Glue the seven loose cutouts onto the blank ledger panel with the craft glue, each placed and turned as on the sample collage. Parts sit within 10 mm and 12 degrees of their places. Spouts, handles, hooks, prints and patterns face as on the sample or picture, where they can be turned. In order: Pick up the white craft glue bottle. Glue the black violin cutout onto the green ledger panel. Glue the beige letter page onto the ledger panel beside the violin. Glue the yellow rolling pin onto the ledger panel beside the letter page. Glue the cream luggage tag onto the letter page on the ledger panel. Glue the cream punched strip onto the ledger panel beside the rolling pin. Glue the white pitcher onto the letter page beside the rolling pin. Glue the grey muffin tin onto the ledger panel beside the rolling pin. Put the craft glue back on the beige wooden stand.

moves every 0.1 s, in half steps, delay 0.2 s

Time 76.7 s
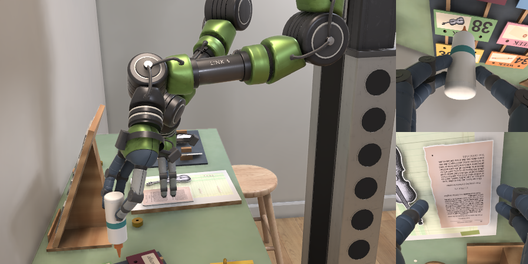C519 R476623503500600501515501401081t500450645i512548647m488548647e520520545 L462593418461590480547500412024t500522645i512481646m488479646e557529468

R501498501
R500490508497500503500t500509500i500492500m500492500
R499474518496500504500t500512500i500489500m500488500
R495462550491502513500t500512500i500489500m500488500 L506496514499504499500
R489456588482504522500t500512500i500488500m500488500 L514496535500510497500
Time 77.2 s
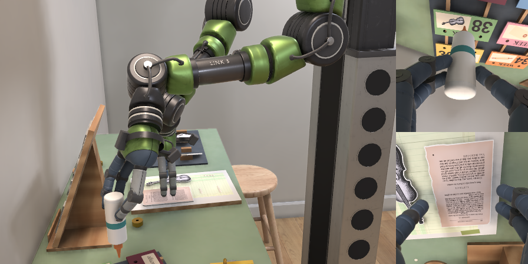C519 R476622503500600500515500401073t500454646i512545647m488545647e522521548 L462594418461590480547500412024t500522645i512481646m488479646e557529468

R485458625478504529500t500512500i500488500m500488500 L524494566501520496500
R480462651479504532500t500512500i500488500m500488500 L537492602501532496500
R477468661487504529500t500512500i500487500m500487500 L546492630501542496500
R475478665495506523500m500492500 L551494645501548496500
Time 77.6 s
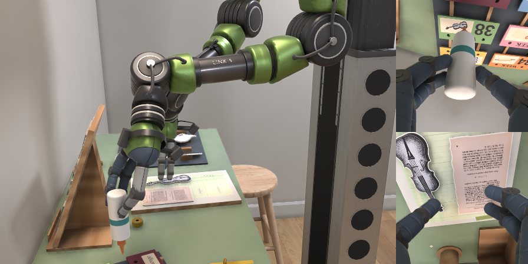C519 R474617514490599493514494401048t500467646i512533647m488532647e531527564 L463593422462590482543500410024t500522645i512481646m488479646e560529469

R472486665503506514500t500505499i500496499m500496499 L554496651503550494500
R471494664509506505500t500502500i500497500m500497500 L555496652501552496500
R470500663513506495500t500504499i500497499m500497499 L554498654503552497500
R470506663515506484500t500509497i500492498m500492498 L556498655503552500500
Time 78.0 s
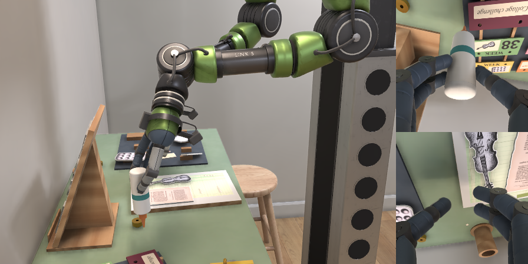C519 R469612543477597488512491401025t500479645i512521647m488521647e549529583 L472592447461592493516499401024t500522645i512481646m488479646e577527468

R468512661515506473500t500501500i500499500m500499500 L556498655504552501500
R468520656513506466500t500505499i500496499m500496499 L557498656503552503500
R471530631511504467500t500497502i500501501m500501501 L557500656504552504500
R482542590509504476500t500502500i500497500m500498500 L554500656503552506500
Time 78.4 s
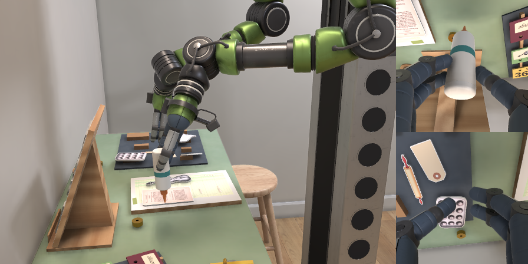C519 R465613566484599495509496400014t500485644i512516646m488516645e551529581 L479592469461592503491499400024t500522645i512481646m488479646e584525462

R491544548t500497501i500501501m500501501 L551510642503548506500
L541532614503538506500
L530552580504526504500
R501504501 L519560545
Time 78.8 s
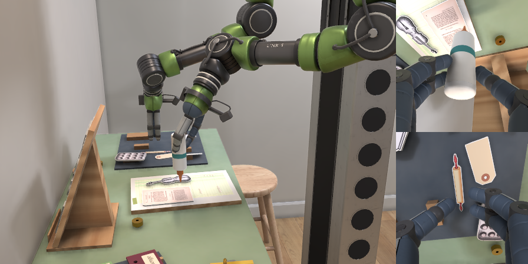C519 R461619583499600499506499400014t500484645i512516646m488516646e541529578 L487592494461591514464499407024t500522645i512481646m488479646e582524451

L509552519
L505534507
hold
L501506501500502500500
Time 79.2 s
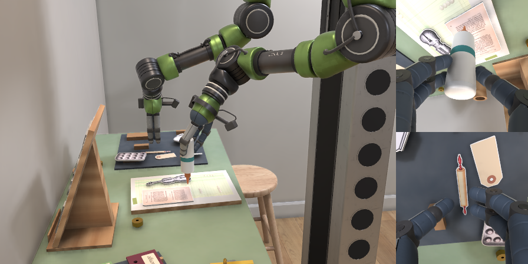C519 R461621584500600500506500400017t500482645i512517647m488517647e540529578 L491601504461590520454500411024t500522645i512481646m488480646e578525449

hold
hold
hold
hold
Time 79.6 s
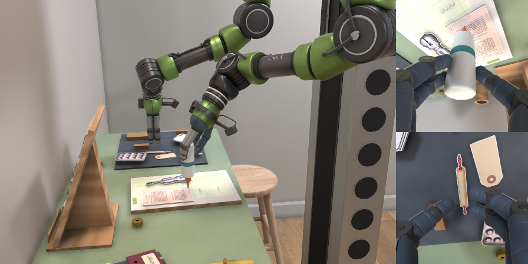C519 R461621583500600500506500400017t500482645i512517647m488517647e540529578 L491603504461590520453500412024t500522645i512481646m488480646e577525450

L503498500
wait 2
R503522497 L503498500
R503542497
R503554497
R501550499
R500534500
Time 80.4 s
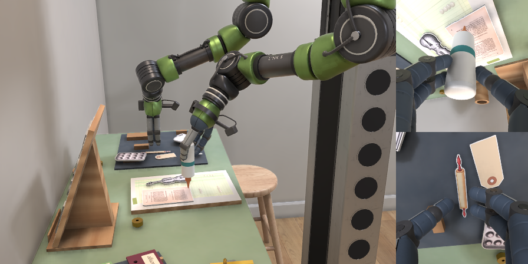C519 R461625583500600500506500400017t500482645i512517647m488517647e537529577 L491603504461590520453500412024t500522645i512481646m488480646e577525450

R503518500
R503506500500500500500
hold
hold
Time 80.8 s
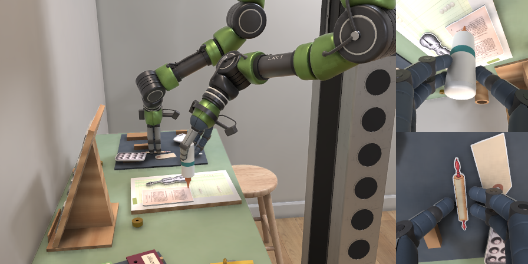C519 R461631583500600500506500400017t500482645i512517647m488517647e535529577 L491603504461590520453500412024t500522645i512481646m488480646e577525450

hold
Rt500504500i500495500m500495500 L496512499500498500500
L486522498500496500500
Rt500504500i500495500m500495500 L477522498500494500500
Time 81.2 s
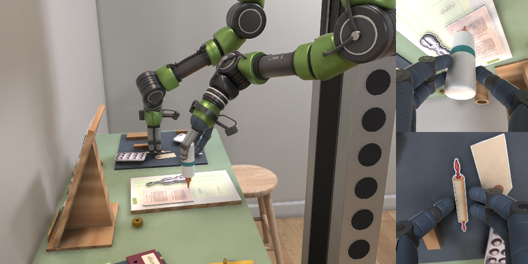C519 R461631583500600500506500400016t500482645i512516647m488516647e534529577 L491604504461590520453500412024t500522645i512481646m488480646e577525450

Rt500504500i500495500m500495500 L472514495500494500500
Rt500504500i500495500m500495500 L469506496500494500500
Rt500504500i500495500m500495500 L467498494500492500500
Rt500504500i500494500m500495500 L465486497500492500500
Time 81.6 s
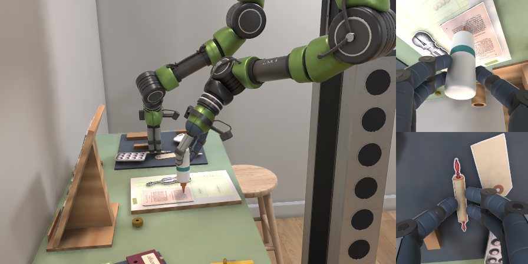C519 R461631583500600500506500400005t500488645i512510647m488510647e534529577 L487607504461590519456500410024t500522645i512481646m488480646e575526454

Rt500505500i500499500m500500499 L456474500500492500500
Rm500501500 L434476507499492501500
Rt500503499i500496499m500497499 L416486512499492501500
Rt500507496i500491496m500491497 L425504507499492501500
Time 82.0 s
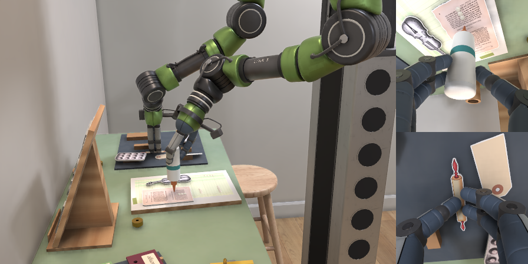C519 R461630583500600500506500400000t500491646i512508647m488508646e534529577 L479604504460590518460500408024t500522645i512481646m488480646e572527458

Rt500513493i500486494m500487495 L448518498500492500500
Rt500514492i500487494m500487494 L472520483500492500500
L486512474500492500500
L496504466500490500500
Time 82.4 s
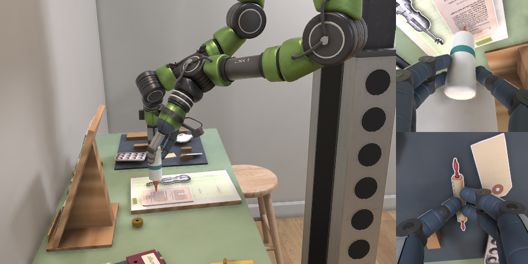C519 R461630583500600500506500400000t500491645i512506647m488506646e535529577 L469606504460590516464500407024t500522645i512481646m488480646e565529465

L497498468500490500500
L499486469500490500500
L498476473499492501500
L498476482
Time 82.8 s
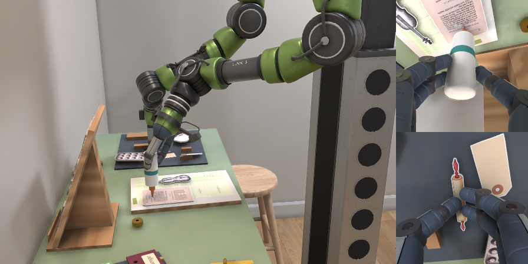C519 R461631583500600500506500400000t500491645i512506647m488506646e535529577 L468606498459590513469500405024t500522645i512481646m488480646e566529465

hold
hold
hold
hold
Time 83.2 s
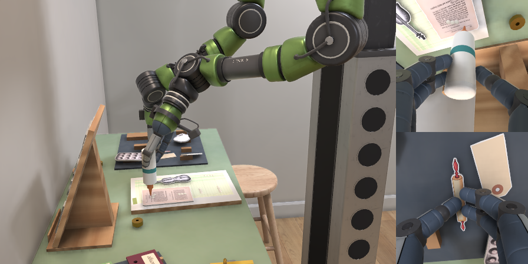C519 R461631583500600500506500400000t500491645i512506647m488506646e535529577 L467603496458590512471500404024t500522645i512481646m488480646e567529464

R501498501 L503476500
R501492501 L501452496500498500500
R501474501 L500436467501490499500
R501450499 L499436431500480497500
R507428490500504503500 L496456390501470496500
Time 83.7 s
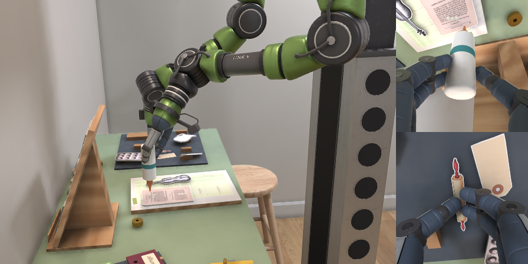C519 R461629583500600500506500400000t500491645i512506647m488506646e535529577 L467598495458590512473500404024t500522645i512481646m488480646e568528464

R516414477499512507500 L493476363501462496500
R532422445492530517500 L491492347500456497500
R548438413488548527500 L494498342497452497500
R564458387483564530500 L492500340497452497500
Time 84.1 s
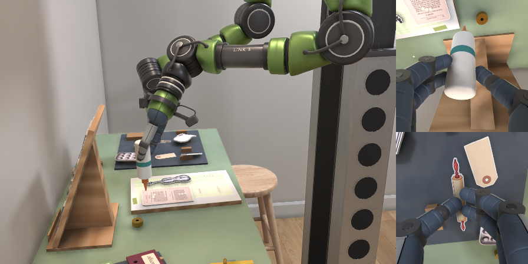C519 R462619581497600500502500400000t500491645i512506647m488506646e541529578 L466592478459591506488501401024t500522645i512481646m488480646e571528464

R571472373478574526500 L492502338497452500500
R575484365472578515500 L491502339499452501500
R577490361469580504500 L491504339497452503500
R577496358469580493500 L491502342497454503500
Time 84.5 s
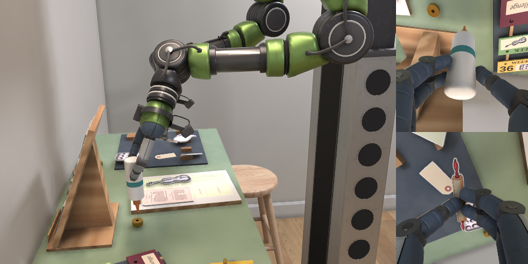C519 R471612563480598494469488406000t500491645i512506647m488506646e551529582 L464593452460591495514501401024t500522645i512481646m488480646e570528468

R577500358471580484500 L491502350496456504500
R575506357479580475500 L495500376496464504500
R574512356487580469500 L496500407497472503500
R572518360500578465500 L499500445
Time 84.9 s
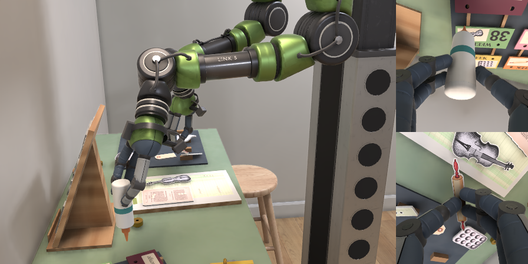C519 R484611537479597488428476435000t500491645i512506647m488506646e549529583 L463593425461590483540501408024t500522645i512481646m488480646e560529469

R567526369509574464500
R557540392513560468500
R545554419512546475500 L501498499
R528560452508528483500
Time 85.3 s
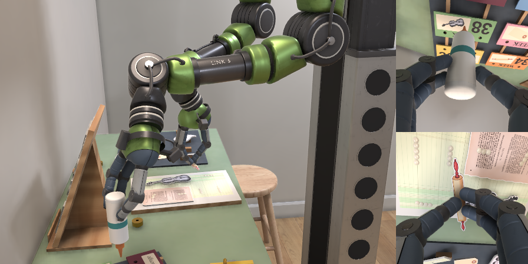C519 R494616516493600496405492469000t500491645i512506647m488506646e537529572 L462594418462590480547500412024t500522645i512481646m488480646e557529469

R516556477
R507538493
R503520500
hold
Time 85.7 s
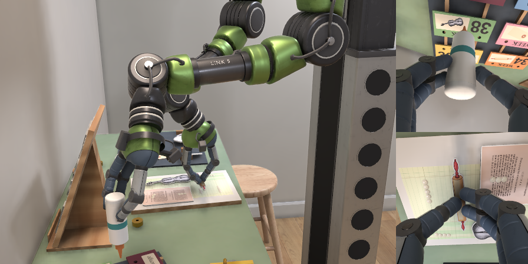C519 R498624510500600500402500481000t500491645i512506647m488506646e531527565 L462594418462590480547500412024t500522645i512481646m488480646e557529469

hold
hold
hold
R500508500
R500514500
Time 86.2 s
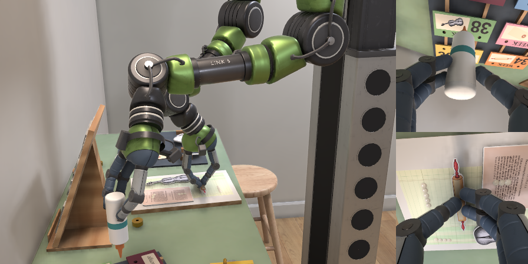C519 R498626510500600500402500481000t500491645i512506647m488506646e530527563 L462594418462590480547500412024t500522645i512481646m488480646e557529469

R500518500
R501514501
hold
R501504501
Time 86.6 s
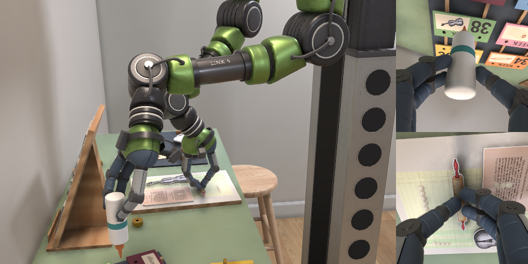C519 R498628510501600500402500481000t500491645i512506647m488506646e529527562 L462594418462590480547500412024t500522645i512481646m488480646e557529468

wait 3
R501498501t500514493i500488494m500488494
R501496501t500506496i500496497m500496497
R501494501t500492499i500510499m500510499
R500486503t500483501i500519500m500519500
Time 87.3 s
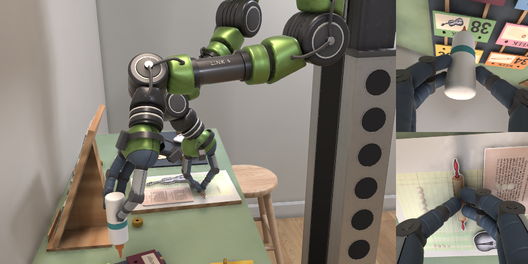C519 R498629510500600500402500481000t500491645i512506647m488506646e528526561 L462594418462590480547500412024t500522645i512481646m488480646e557529469

R502468504t500481502i500521501m500521501
R499448510499494504500i500514501m500514501
R490438537492476512500
R477436566487452520500t500498500
